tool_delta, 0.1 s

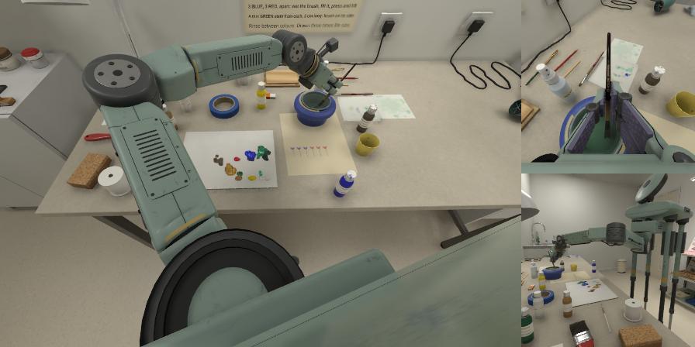R 235 406 599, 70 63 34, 44 0 -90, 8. Base. Head -20 57. Camera 535, 0 84 54, 100 0 0

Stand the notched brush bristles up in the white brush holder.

R523493486500500500492 B500500500
